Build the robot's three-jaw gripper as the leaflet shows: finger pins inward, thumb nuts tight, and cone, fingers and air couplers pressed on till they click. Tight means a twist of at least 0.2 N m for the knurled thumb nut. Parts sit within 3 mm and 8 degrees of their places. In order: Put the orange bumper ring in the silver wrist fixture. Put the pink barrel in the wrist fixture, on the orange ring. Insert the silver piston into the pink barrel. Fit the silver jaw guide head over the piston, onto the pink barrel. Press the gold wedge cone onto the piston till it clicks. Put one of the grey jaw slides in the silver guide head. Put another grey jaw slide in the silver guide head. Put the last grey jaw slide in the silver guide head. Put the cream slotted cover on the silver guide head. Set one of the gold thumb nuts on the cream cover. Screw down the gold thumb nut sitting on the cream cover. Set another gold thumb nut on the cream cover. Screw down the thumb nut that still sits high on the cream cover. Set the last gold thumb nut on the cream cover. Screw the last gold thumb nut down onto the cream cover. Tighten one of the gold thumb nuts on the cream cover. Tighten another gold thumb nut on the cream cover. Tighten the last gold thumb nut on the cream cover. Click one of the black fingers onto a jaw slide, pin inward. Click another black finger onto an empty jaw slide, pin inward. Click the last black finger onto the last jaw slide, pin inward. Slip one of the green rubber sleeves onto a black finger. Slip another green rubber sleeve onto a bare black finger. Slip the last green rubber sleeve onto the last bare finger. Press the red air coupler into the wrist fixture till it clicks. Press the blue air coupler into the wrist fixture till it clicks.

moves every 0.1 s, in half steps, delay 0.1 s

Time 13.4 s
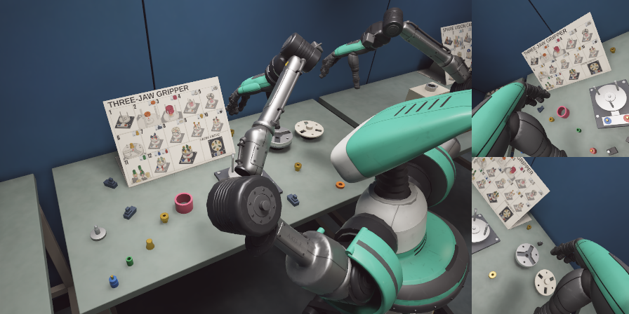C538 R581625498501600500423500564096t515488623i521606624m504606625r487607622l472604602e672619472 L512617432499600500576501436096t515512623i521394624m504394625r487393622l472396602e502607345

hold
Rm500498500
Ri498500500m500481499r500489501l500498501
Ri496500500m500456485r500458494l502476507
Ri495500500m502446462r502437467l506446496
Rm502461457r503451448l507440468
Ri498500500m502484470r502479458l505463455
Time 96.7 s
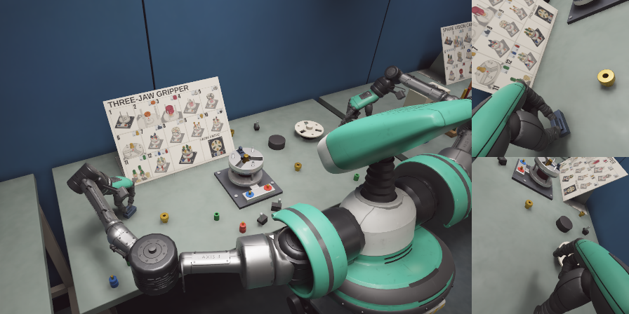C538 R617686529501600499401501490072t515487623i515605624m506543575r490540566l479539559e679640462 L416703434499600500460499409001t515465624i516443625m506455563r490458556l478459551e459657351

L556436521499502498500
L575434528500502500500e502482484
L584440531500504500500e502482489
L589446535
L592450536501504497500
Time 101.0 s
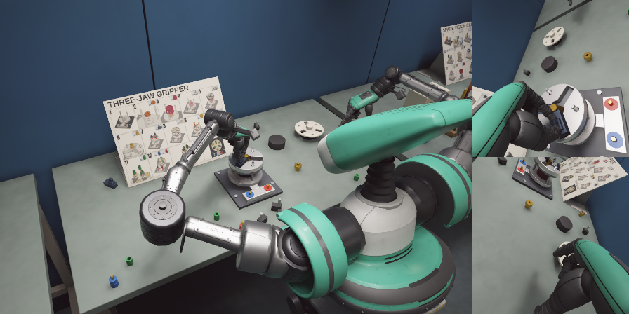C538 R617686529501600499401501490072t515487623i515605624m506543575r490540566l479539559e679640462 L504679470500600502451501413001t515465624i516443625m506455563r490457556l478458551e461645372

R546450497519526526500t500514501i500489501 L501514497t501495499i501504499
R555440493526534533500i500488500 L500506500t500501500i500499500
R556438488530540540500t500504500i500490500 Lt500502500
R549444483533542540500t500500498i500489500 Lt500502500i500499500
R539452480533542540500t500501498i500489500e508638431 L500500500499500498500t500502500i499498500
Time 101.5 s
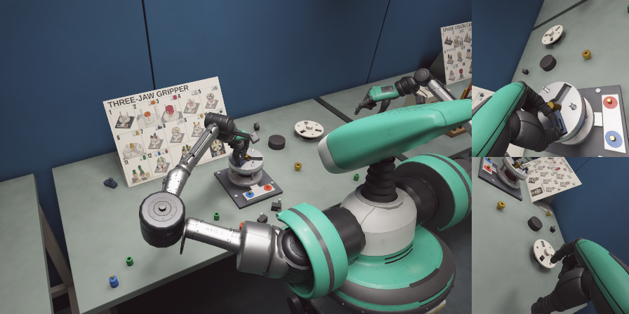C538 R627673528479595521404476512046t515505626i515588626m506543575r490540566l479539559e692663448 L504682470500600502451501413004t515467625i516441626m506455563r490457556l478458551e460646372

R530462476533542540500t500507500i500489500 L499494498t500504500i499495500m500500502r500501501l500501501
R517476470535542539500t500511500i500495500 L499478498m500499504r500503503l500500503
R498488468534542538500t500511500i500497500 L492462498500496500500t501500500i500498500m500501506r500502506l501502505
R469508467530542535500t500504500 L464454499500484500500t501503500i500496500m500501504l501501503
R443524470523538533500t500501500i500494499m500500499 L430454498500468500500t500503500m500502505r500500503l501502504
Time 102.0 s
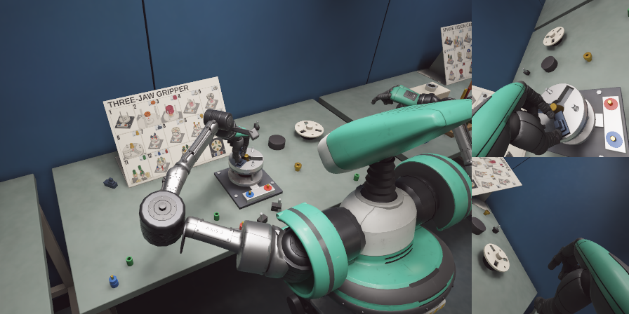C538 R632663523464572560429438532031t515514625i515576626m506543574r490540566l479539559e690696428 L503678469501600501451501413010t515471625i515436626m506455567r490460559l478459554e461645372

R416538480510530522500t500501500i500499500m500501500 L401464497500456500500m500501504r500500502e497488469
R401546497495520510500i500499500m500501500e475526509 L389476498498452501500t500501500m500501503r500500502e498490468
R396548519478512500500t501507499i501495499m500500499r500500499l500500499e480508568 L385486498499450503500m500500502r500500502l500500502e499494472
R398546537467508493500t500502500i500501500m500499500r500500501l501500500 L386494500498448501500m500499502r500500502e499498477
R405536549459506488500t500502500m500500501r500500501l500500501 L390496499501450502500r500500502
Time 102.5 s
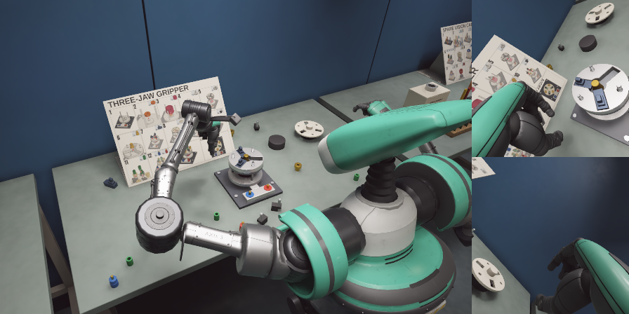C538 R611672521469564571449426544026t515518624i515572625m506544574r490540566l479539559e682708423 L479670468500600501487501401014t515474625i515433626m507457573r490460564l479461558e460643365

R414532555456504483500m500500501l500500501 L395500499501454502500
R435524554458502482500e500382626 L410502496498460501500
R457518551460504483500e477416601 L427504497498466501500
R468516549464504485500e439472582 L438504500499472503500
R462514548465500487500e404510576 L438502500501472502500
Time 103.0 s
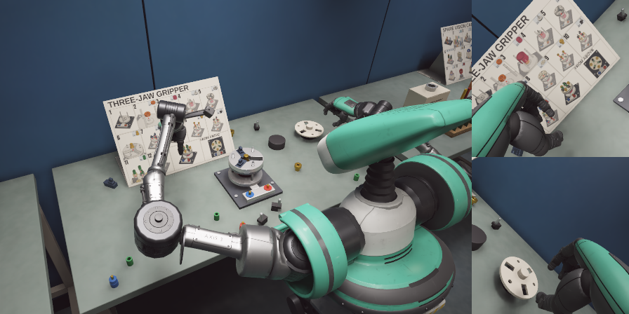C538 R591681533481588544444454568025t515519624i515574625m506544574r490540567l478539560e680687456 L454670468500600501526501403014t515474625i515433626m507456574r490460566l478461559e460643363

R452514559458498482500e366512584 L422506500500466500500
R443516570450498478500e343484589 L402512499498456501500
R446522561455498479500 L389518498498452501500
R465532542469498485500 L386520497501450502500
R489540519485498491500 L388524496501450502500
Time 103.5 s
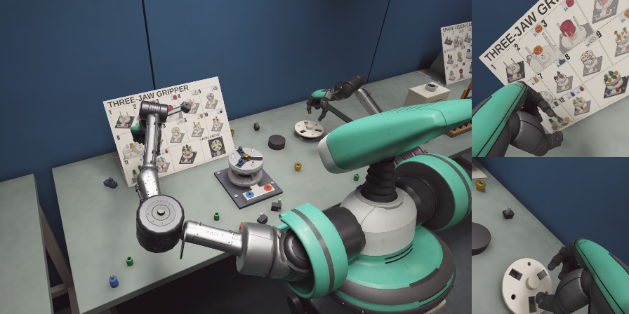C538 R579686547496600508439491579025t515519624i515574625m506544574r490540567l478539560e648685476 L431672468500600500556500417014t515474625i515433626m507456574r490460566l478461559e460643366

R502542506495500496500 L391526497499450503500
R506532501 L394536497498450501500e512502559
L396546498498452501500e517504567
L412562500501462502500
L436578501501472502500
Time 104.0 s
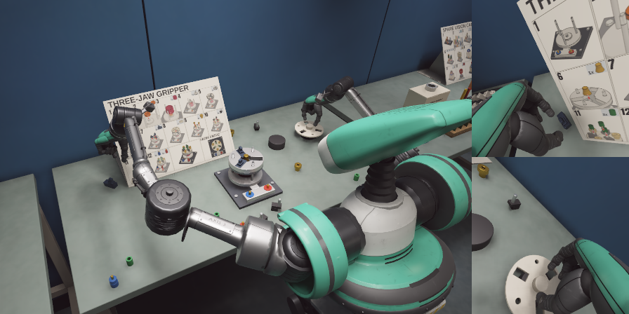C538 R577694549500600501438500579025t515519624i515574625m506544574r490540567l478539560e644686477 L403681467501600499587499450014t515474625i515433626m507456574r490460566l478461559e463644380

L466576498499484503500
L488560500
L498534501
L501512502501500502500
hold
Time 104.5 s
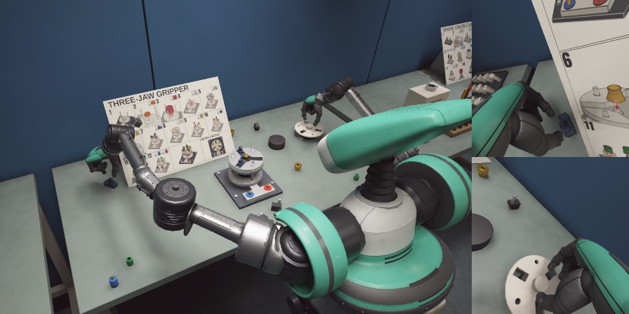C538 R577694549500600501438500579025t515519624i515574625m506544574r490540567l478539560e644686477 L394697467500600499592500462014t515474625i515433626m507456574r490460566l478461559e464650387

R500500500
hold
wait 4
L501512502
L501524502
L501532502
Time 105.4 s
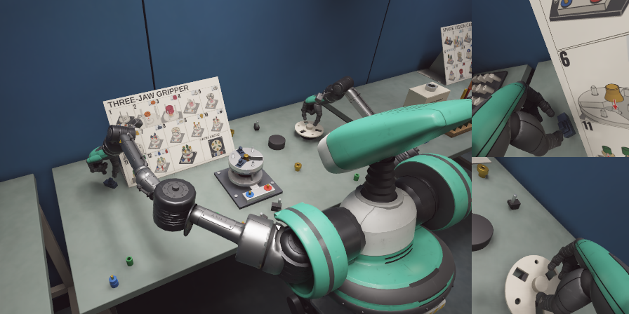C538 R577694549500600501438500579025t515519624i515574625m506544574r490540567l478539560e644686477 L394697467499600500592501462014t515474625i515433626m507456574r490460566l478461559e464651387

L500528500
L499516498
hold
L502500499
Lt500496500i500504500
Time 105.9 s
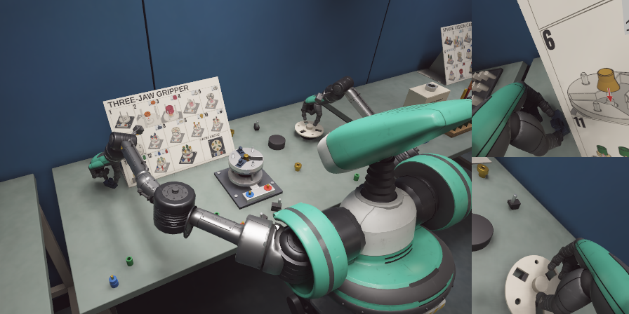C538 R577694549500600501438500579025t515519624i515574625m506544574r490540567l478539560e644686477 L394703467499600500592500462014t515474625i515433626m507456574r490460566l478461559e464653387

Lt500494500i500506500
Lt500494500i500507500
Lt500495500i501507500
Lt500495500i501507500
Lt500495500i500502500
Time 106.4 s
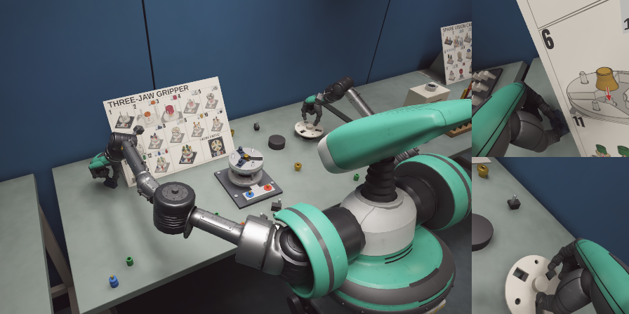C538 R577694549500600501438500579025t515519624i515574625m506544574r490540567l478539560e644686477 L394703467499600500592501462004t515467625i515440626m507456574r490460566l478461559e464653387

Lt500496499i501506498
Lt501490496i502513495m500500498r500499498l500500498
Lt501484494i503519493m500500497r500500497l501500497
Lt501482493i503518492m500500497r500500497
Li503518493m500500497r500500497l501499497
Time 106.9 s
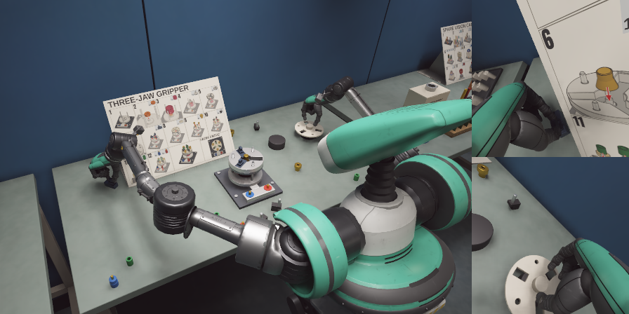C538 R577694549500600501438500579025t515519624i515574625m506544574r490540567l478539560e644686477 L394703467499600500592500462002t515466625i516443626m507456573r490460565l478461558e464653387

Lt502482494m500500497r500500497
Lm500500497r500500497l500499498
Lm500500497r500500497l500500498
hold
L500494500m500500497r500499497l500499498
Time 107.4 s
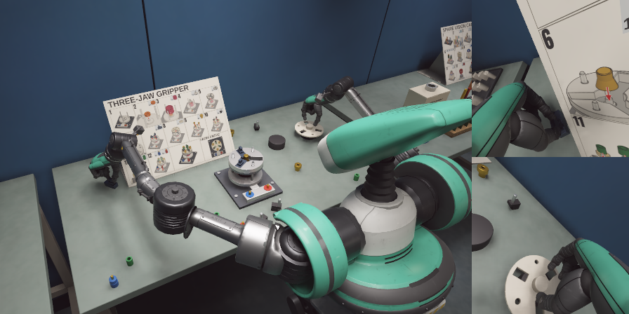C538 R577694549500600501438500579025t515519624i515574625m506544574r490540567l478539560e644686477 L394703467499600500592501462001t515466624i516443626m507456568r490460560l479460554e464653387

L500478500
L500456500m500500497l500499498
L502426499e505468504
L502400499m500499498r500499499l500499499e509458511
L504386500e514456517
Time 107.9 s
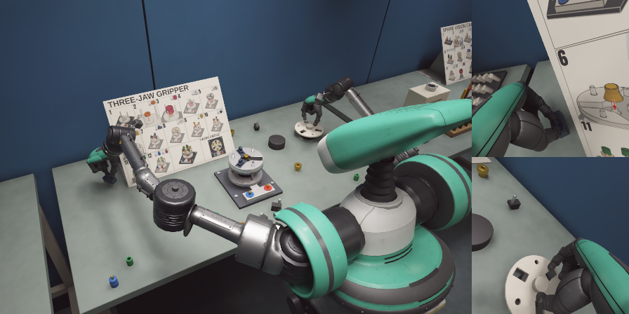C538 R577694550500600501438500579025t515519624i515574625m506544574r490540567l478539560e644686477 L394695467499600500592500462001t515465624i516443626m507456564r490459557l478459551e464650387

L510386501e517456520
L533394503500498500500r499498499
L559406503500494500500
L584424505500492500500
L599440505500492500500
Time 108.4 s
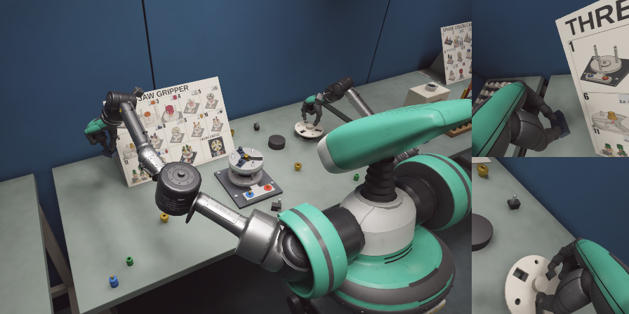C538 R577694550500600501438500579025t515519624i515574625m506544574r490540567l478539560e644686477 L400668468499600500593501464001t515465624i516443626m507455563r490457555l478458551e467638388

L607458507499490498500e501472476
L611468510499490498500e505472485
L615478509497490499500e507476493
L617482508497490499500e509480499
L618488510499490498500e511482510
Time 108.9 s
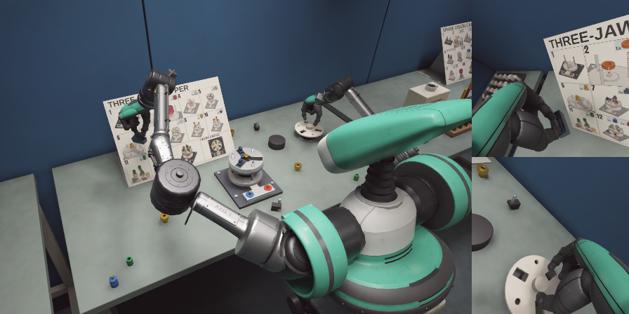C538 R577694550500600501438500579025t515519624i515574625m506544574r490540567l478539560e644686477 L425657470499600501596501471001t515465624i516443626m507455563r490457555l478458551e467631381

L618490510499490498500e514480515
L617498508499488498500
L618502510499488498500
L618506510499490498500
L618508510499490498500e528480537
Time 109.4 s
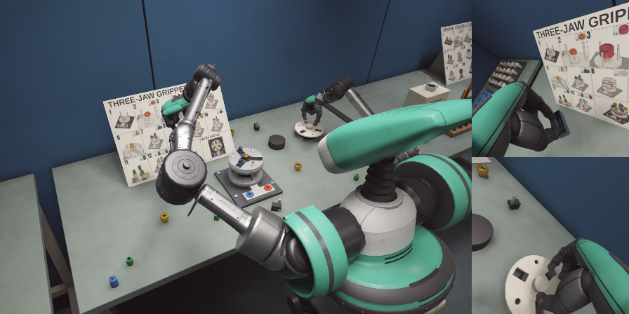C538 R577694549500600501438500579025t515519624i515574625m506544574r490540567l478539560e644686477 L455655472499600500598501480001t515465624i516443626m507455563r490457555l478458551e471627385

L618512510499490498500e539464534
L618514510499490498500e552448533
L617518508499490498500e559446533
L614524507499488498500t503482494e558462539
L611530510500490500500e562470541
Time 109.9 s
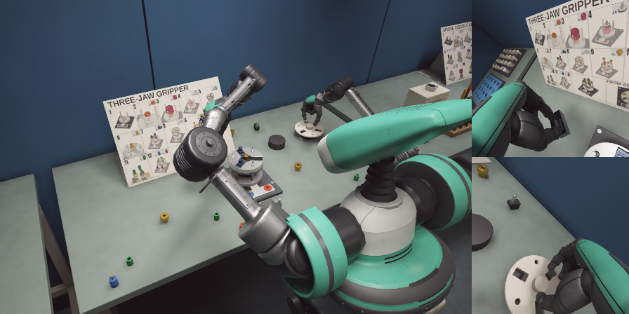C538 R577694549500600501438500579025t515519624i515574625m506544574r490540567l478539560e644686477 L488659475499600500600501490001t515465624i516443626m507455563r490457555l478458551e482617394

L606536510500490500500e560482545
L600546507499492498500e551496546
L586554504499492498500e541508545
L557554504
L530542502
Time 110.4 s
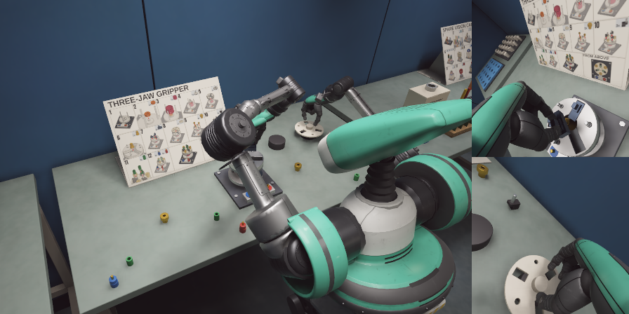C538 R577694550500600501438500579025t515519624i515574625m506544574r490540567l478539560e644686477 L515670477499600500600501499001t515465624i516443626m507455563r490457555l478458551e496614405

L510524501
L502508499
hold
L501498497
hold
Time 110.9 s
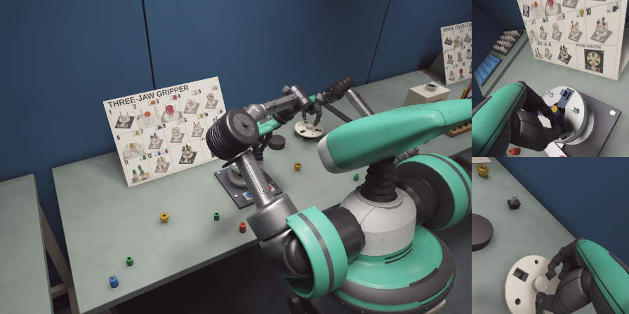C538 R577694549500600501438500579025t515519624i515574625m506544574r490540567l478539560e644686477 L519676478499600500600501500001t515465624i516443626m507455563r490457555l478458551e497616408

L499502498501500502500
L499504498
L501506497499500503500
L499506498
L498504497
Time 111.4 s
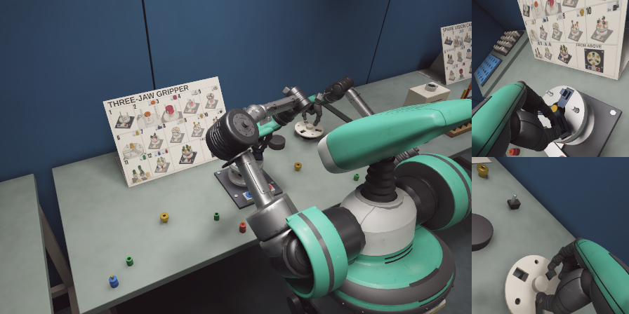C538 R577694549500600501438500579025t515519624i515574625m506544574r490540567l478539560e644686477 L519677477498600500600502499001t515465624i516443626m507455563r490457555l478458551e497616408

L498504497
L499504498
L501504502
L503502501
hold
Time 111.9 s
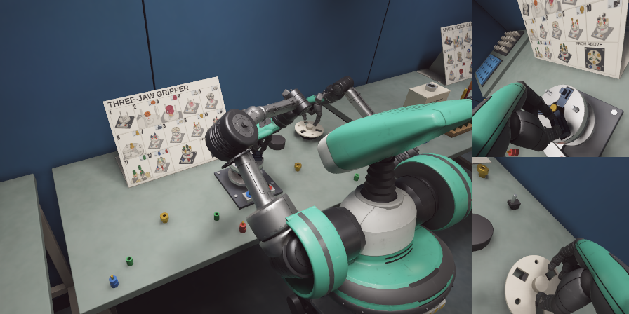C538 R577694549500600501438500579025t515519624i515574625m506544574r490540567l478539560e644686477 L518678477498600500600502499001t515465624i516443626m507455563r490457555l478458551e497617409

hold
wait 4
L501498497
hold
hold
hold
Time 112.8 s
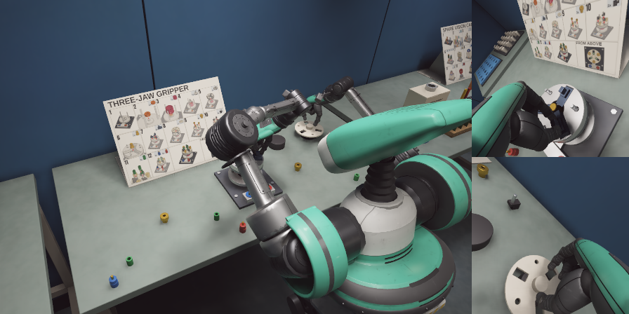C538 R577694550500600501438500579025t515519624i515574625m506544574r490540567l478539560e644686477 L518679477498600500600502499001t515465624i516443626m507455563r490457555l478458551e497617409

R502510499 L500508500t503477491i504523490
R503522501 L500516500500502500500t502482494i503518493
R503530501 L500514500t501494498i501506498
R500526500t500503500i500497500 Lt500501500i499499500
R499516498t500505500i500495500 L500500500t500501500i500499500
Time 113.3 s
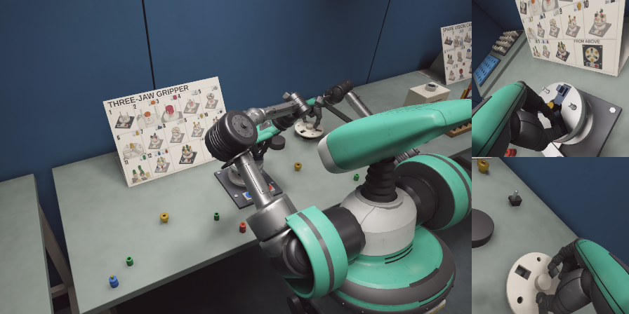C538 R578698550500600501438500579025t515519624i515574625m506544574r490540567l478539560e645687476 L518681477498600500600502498002t515466624i516443626m507455563r490457555l478458551e496618409

Rt500505500i500495500 Lt500502500i500498500
Rt500505500i500495500 Lt500502500i500498500
Rt500504500i500495500 Lt500505500i499494500m500500502r500501501l500501501
Rt500504500i500495500 Lt500504500m500499504r500501502
Rt500504500i500497500 Lt500501500i499497499m500501505r500502506l501502505
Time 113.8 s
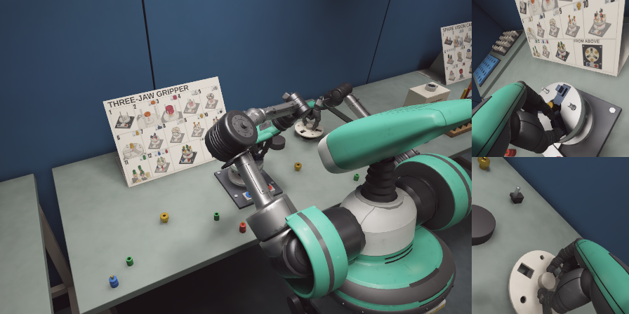C538 R578700550500600501438500579015t515526624i515568626m506543574r490540567l478539560e645688476 L518681477498600500600502499008t515470625i516439626m507455563r490457556l478458551e496618409

Rt500504499i500494499r500500499 Lm499502507r500501504l501501503
Rt501513496i502486495m500500497r500500497l501501498 Lr500501506l501501506
Rt502522493i504477492 Lm500501504r500501505
Rt502524492i504477491m500500497r500500497l501500497 Lm500500502l500501504
R502498499t502524492m500500497r500500497l500500497 Lm500500502r500500502
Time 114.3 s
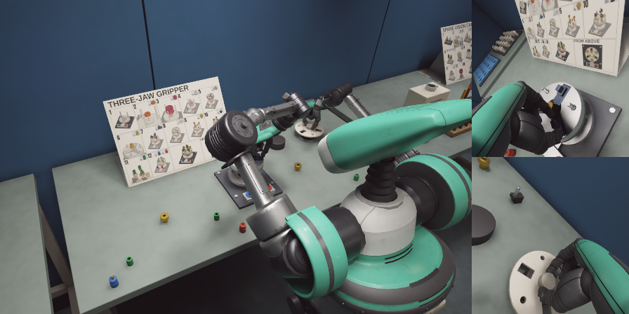C538 R578700550500600501438500579012t515528624i516565625m506544573r490540565l479539559e645688476 L518681477498600500600502499010t515471625i515436625m506457572r490459563l479460557e496618409

Rm500500497r500500497 L499496498r500500501
Rm500500497r500500497l500500498 L500486500
Rm500500497r500500497l501501498 L498474497500502500500t500503500i500497500
L482464488500512500500t500509500i500492500
Rt503524492m500500497r500501497l500501498 L461458473500524500500i500492500e460474442
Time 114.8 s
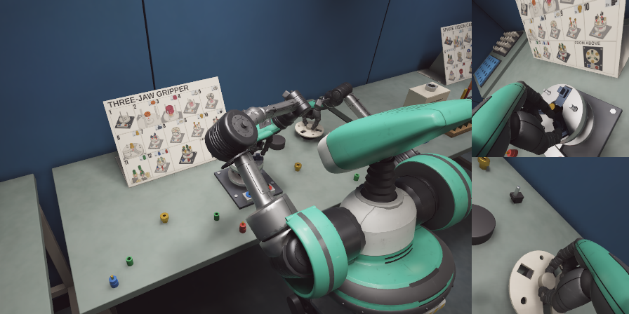C538 R578700550500600501438500579011t515528624i517564625m506544567r490540560l479540554e645688475 L518679477498600500600502498010t515471625i515435625m506457574r490460566l478461559e496617409

L433468455500540500500
L412486440500554500500
Rm500501498r500501499l500501498 L403502434500560500500
L403510434500560500500e406546361
L406518435499560498500e421562356
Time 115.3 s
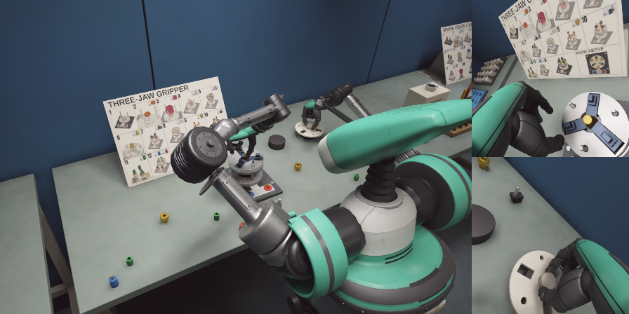C538 R578700550500600501438500579011t515529624i517564625m506544564r490541557l478541552e645688476 L500673465498600501592503461023t515480625i515427625m506457574r490460566l478461559e477617385

Rt504524492i502478492r499501499 L409522437499560498500e431590356
L409526437500558500500e447614363
L404528436500558500500e471618366
L404532436500558500500e495608377
L408536438499558498500
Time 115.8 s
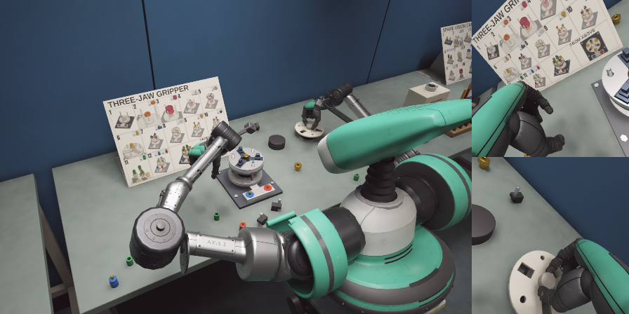C538 R578700550500600501438500579011t516529624i516565625m506545563r490542556l478542551e645688476 L476679449499600501559502419023t515480625i515427625m506457574r490460566l478461559e461640349

L411540439500556500500
L412544440500556500500
L417552444498552501500
L425556451498546501500
L447552465500534500500
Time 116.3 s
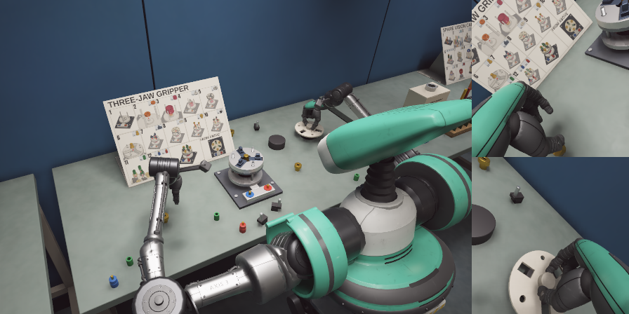C538 R578700549500600501438500579011t517529624i516565625m506545563r490542556l478542551e645688476 L453691434500600500513500401023t515480625i515427625m506457574r490460566l478461559e465660328

L471542481500520500500
L490524492
L498508497
hold
hold
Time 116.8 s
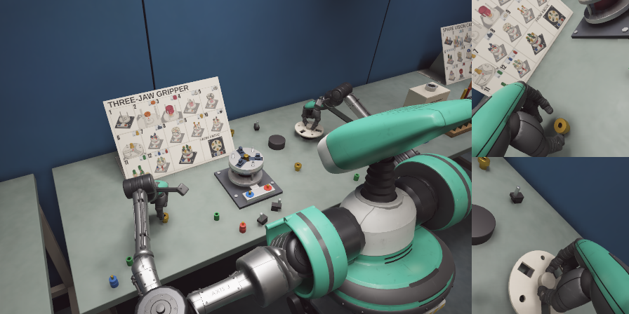C538 R578700550500600501438500579011t517529624i516565625m506545563r490542556l478542551e645688476 L445700428500600500496500400023t515480625i515427625m506457574r490460566l478461559e467662325

hold
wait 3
R502478499
R501456497
R500430488
R498414475500498500500
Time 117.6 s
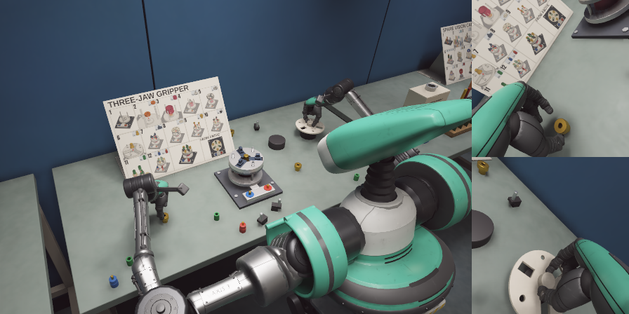C538 R578694549500600501438500579011t517529624i516565625m506545563r490542556l478542551e644687476 L445700429500600500496500400023t515480625i515427625m506457574r490460566l478461559e467662325

R495406456500496500500
R492410439500494500500
R487422425500492500500
R484432415500492500500
R476444408497490499500e496484505
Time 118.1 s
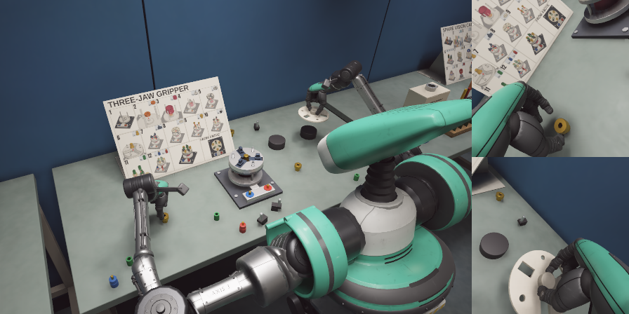C538 R576673535500600502435499576011t517529624i516565625m506545563r490542556l478542551e643680479 L445700428500600500496500400023t515480625i515427625m506457574r490460566l478461559e467662325

R472450404497490499500e507472507
R463460402498488501500e517460508
R456470402498488501500e514456507
R447476406497488499500e498456508
R439482409497488499500e480462510
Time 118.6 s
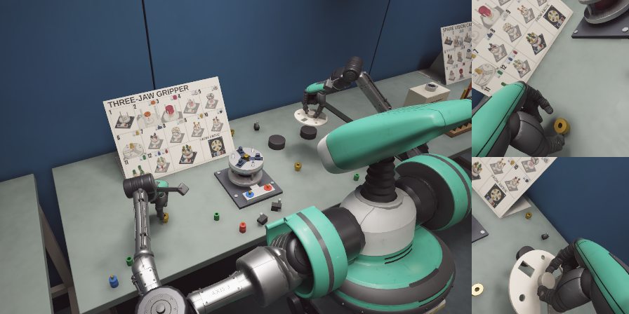C538 R567663510500600501428499569011t517529624i516565625m506545563r490542556l478542551e645673481 L445700429500600500496500400023t515480625i515427625m506457574r490460566l478461559e467662325

R428490413498488501500e467468512
R421496422498488501500e457472511
R417500430498488501500e439480508
R411504436498488501500e427488504
R407510444500488500500
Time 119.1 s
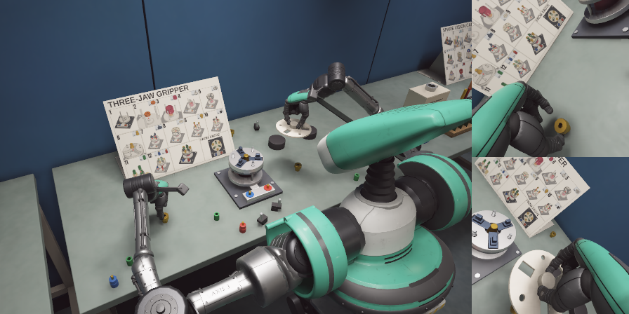C538 R547661490500600500421500561011t517529624i516565625m506545563r490542556l478542551e635665483 L445700429500600500496500400023t515480625i515427625m506457574r490460566l478461559e467662325

R404514450500488500500t501523492r500501500
R401522457498488501500
R399526465499490503500
R404532474501490502500
R415536479501492502500
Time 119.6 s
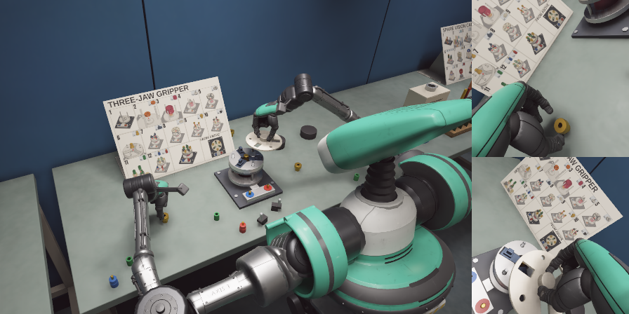C538 R521667478500600500415500553011t517529624i516565625m506545563r490543556l478542551e614664482 L445700429500600500496500400023t515480625i515427625m506457574r490460566l478461559e467662325

R439536487501494502500
R466532496
R487520501
hold
hold
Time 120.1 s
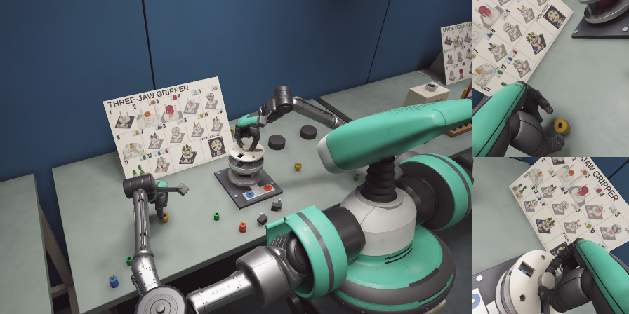C538 R509674476500600500413500550011t517529624i516565625m506545563r490543556l478542551e605666479 L445700429500600500496500400023t515480625i515427625m506457574r490460566l478461559e467662325

hold
R501502497503498498500
R501508497507498496500
R501508497
R499506498504500500500
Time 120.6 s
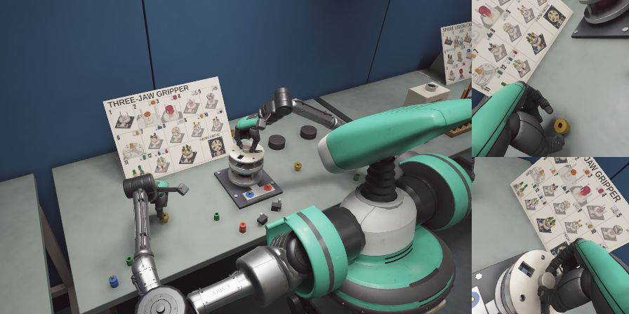C538 R509676476502600503413500549011t517529624i516565625m506545563r490543556l478542551e605666479 L445700428500600500496500400023t515480625i515427625m506457574r490460566l478461559e467662325

R500506500
R500506500
R500506500
R502506499
hold
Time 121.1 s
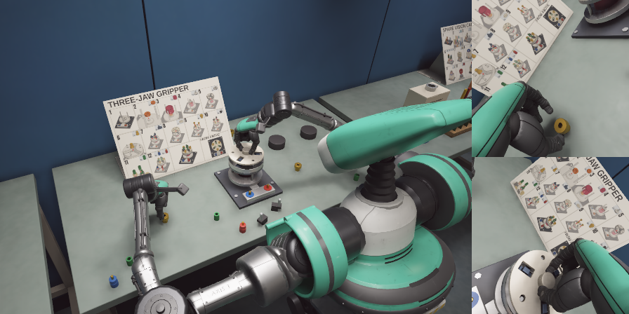C538 R509678476501600504413499549011t517529624i516565625m506545563r490543556l478542551e605667479 L445700428500600500496500400023t515480625i515427625m506457574r490460566l478461559e467662325

hold
hold
R500502500
R500506500
R500508500
R500506500
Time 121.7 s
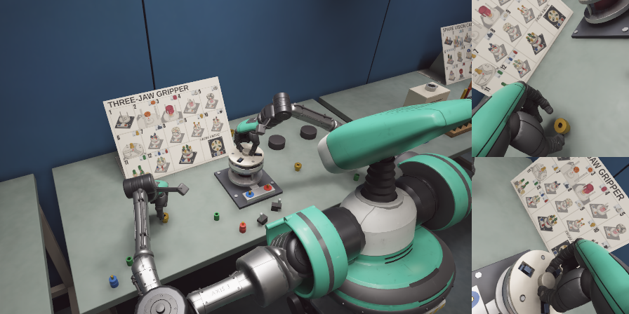C538 R509679476501600504413499549011t517529624i516565625m506545563r490543556l478542551e605668479 L445700428500600500496500400023t515480625i515427625m506457574r490460566l478461559e467662325

R500506500e504496502
R500506500502500499500
R500504500
hold
hold
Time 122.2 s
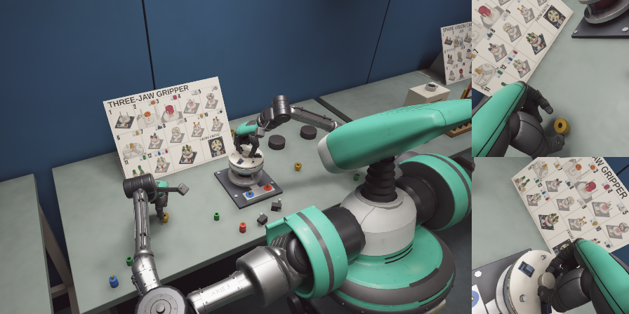C538 R509681476502600505413499549011t517529624i516565625m506545563r490543556l478542551e606668479 L445700428500600500496500400023t515480625i515427625m506457574r490460566l478461559e467662325

hold
R502500499t500512497i501488497 L500512500
R502502499t500499500i500499500 L500526500
Ri500501500 L500532500e503510501
Rt500499500i500501500 L502528499t500496500i500502500
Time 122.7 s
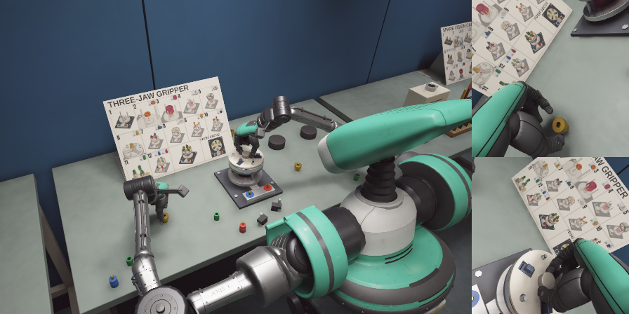C538 R509681476502600505413499549012t516529624i516566626m506545563r490543556l478542551e606668479 L445702429500600500496500400023t515480625i515427625m506457574r490460566l478461559e467662325

Rt500499500i500502500 L500516500501502502500t500494500i500504500
R500492500t500498500i500502500 Lt500494500i500504500
R502476499t500495500i500505500m500499504r500498503l500499503 Lt500495500i500504500
R506458501t499496500i499503500m500498507r500497504 Lt500495500i500504500
R525436513m500498507r500498506l501498506 Lt500495500i500504500
